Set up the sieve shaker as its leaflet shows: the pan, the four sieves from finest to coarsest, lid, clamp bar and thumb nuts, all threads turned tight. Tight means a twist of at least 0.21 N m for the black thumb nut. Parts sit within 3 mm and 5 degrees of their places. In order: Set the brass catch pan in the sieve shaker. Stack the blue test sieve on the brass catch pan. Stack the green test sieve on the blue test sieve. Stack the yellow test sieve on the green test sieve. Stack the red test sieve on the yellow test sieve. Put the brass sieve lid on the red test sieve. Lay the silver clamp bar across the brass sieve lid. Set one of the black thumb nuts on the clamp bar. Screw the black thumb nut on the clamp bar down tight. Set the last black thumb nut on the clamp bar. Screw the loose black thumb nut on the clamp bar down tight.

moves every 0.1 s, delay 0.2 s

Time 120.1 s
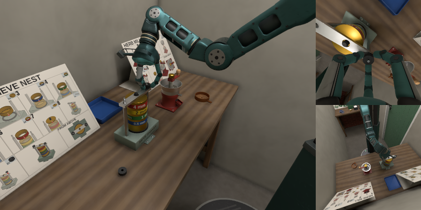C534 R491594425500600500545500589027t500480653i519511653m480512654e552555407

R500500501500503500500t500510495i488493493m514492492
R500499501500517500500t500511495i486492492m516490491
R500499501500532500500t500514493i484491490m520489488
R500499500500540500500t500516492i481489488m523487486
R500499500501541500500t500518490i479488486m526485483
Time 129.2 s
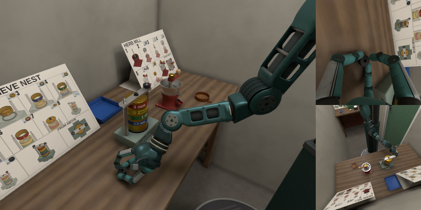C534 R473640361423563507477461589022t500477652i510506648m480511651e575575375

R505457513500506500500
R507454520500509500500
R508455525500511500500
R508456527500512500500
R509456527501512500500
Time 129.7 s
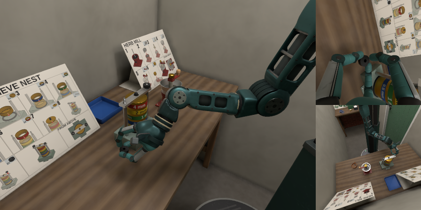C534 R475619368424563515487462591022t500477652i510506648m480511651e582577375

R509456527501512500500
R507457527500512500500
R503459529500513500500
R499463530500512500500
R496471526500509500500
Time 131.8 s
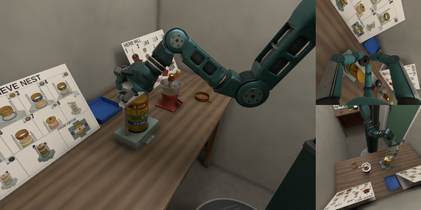C534 R472587397436566539518463591022t500477652i510506648m480511651e570573381

hold
hold
R500501500
R500502500
R500504499
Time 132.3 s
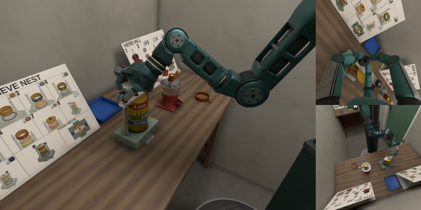C534 R472587397436566539518463591022t500477652i510506648m480511651e570573381

R500505499
R500506500
R500507500
R500500500500500500500
Rm508495498
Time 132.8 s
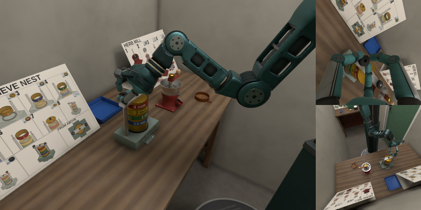C534 R472588397435565539518463591021t500477652i510506648m481511651e571573381

hold
hold
hold
hold
R500500500t500508497m510495496
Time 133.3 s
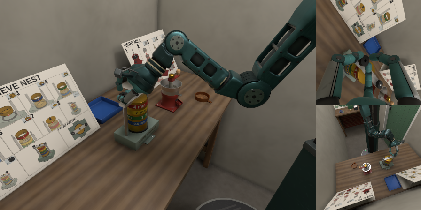C534 R472588397435565540518463591022t500477652i510506648m480511652e571573381

R503496499
R506491496
R511492493500499499500
R514496491
R509498494
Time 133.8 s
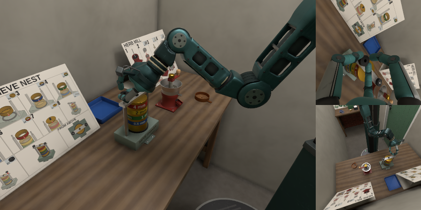C534 R474585396436566539518463591022t500477652i510506648m480511652e571573381

R503500498
hold
hold
hold
hold
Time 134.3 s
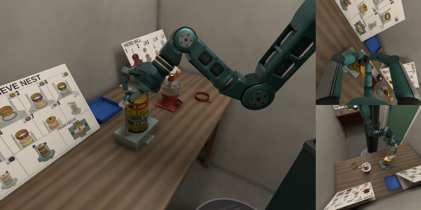C534 R477585394436566539517463591022t500477652i510506648m480511652e574574380

hold
R495501504
R489504507501500501500
R488505508
R490504507501501501500
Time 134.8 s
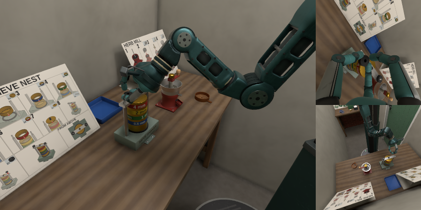C534 R476585395436566539517463591022t500477652i510506648m480511652e573574380

hold
hold
R500500500
R500500500
hold
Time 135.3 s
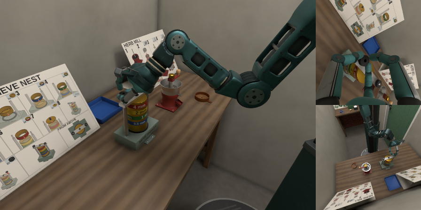C534 R472587397435565540518462591022t500477652i510506648m480511652e571573381

hold
hold
R500502500
R500504500
R500506500
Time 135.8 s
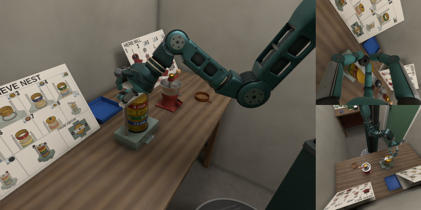C534 R472587397435565540518462591022t500477652i510506648m480511652e571573381

R500506500
R501507499
R499506499
R499505500
R500505500
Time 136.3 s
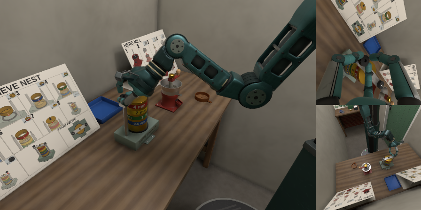C534 R473590397435565541518462590022t500478652i510506648m480512652e572573380

hold
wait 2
Rt500504499m506497498
Rt500501500m501500500
R499499499t500499500i501501500m499500500
Rt500498500i502501500m499501500
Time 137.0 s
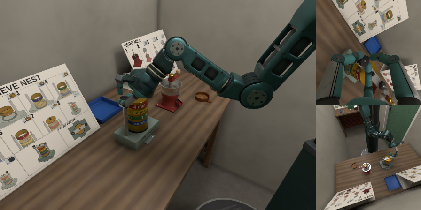C534 R473591397435565540518462591022t500477652i510506648m480512653e573574380

R500499500496505499500t500498499i503502500m499501499
R500499500492511497500t500497499i503502500m498501499
R500498499490514497500t500491500i512507502m493504499
R501497499490515497500t500486501i518511504m487508500
R501498499490515497500t500482501i522513504m483510500
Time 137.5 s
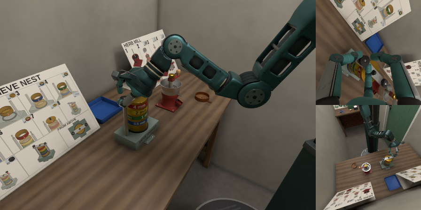C534 R473591397441569542527468591029t500474651i513508648m476514652e571573380

R501498499490514497500t500488500i517510502m489506500
R501498499490514497500t500494500i510506501m495503500
R500498499491514497500
R500498499491514497500
R500499500490514498500
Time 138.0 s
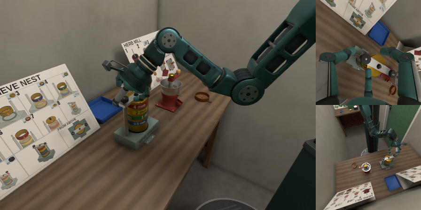C534 R474590396458581542549482585071t500456652i537521652m461523652e566571380

R501499502490514498500
R502499504490514497500
R502499504490514497500
R503501504490514497500
R503501503491514497500
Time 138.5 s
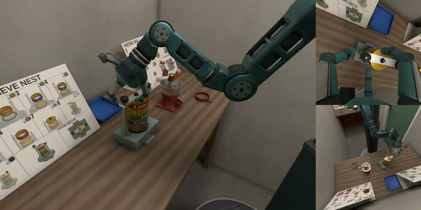C534 R474590397473590535570493571072t500456652i538522652m461523652e561568381

R504502503491514497500
R505503502490514497500
R505503502491513498500
R506505503495508499500
R507508505
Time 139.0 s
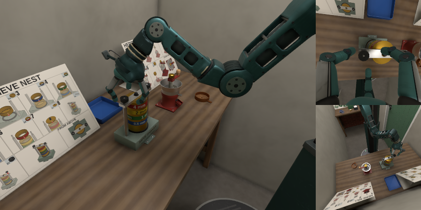C534 R477591398487596523586499552072t500456652i538522652m461523652e557566383

R507506509
R506502512500500500500
R507501514
R509501514
R513501510t500507500
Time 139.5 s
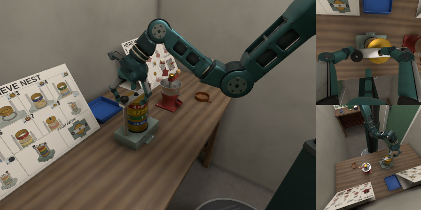C534 R480593402488597521588500547075t500451653i538522652m461523652e560567385

R517501505t500509499
R520501498t500511499
R522502489t500513499
R517502479t500509499
R507500477
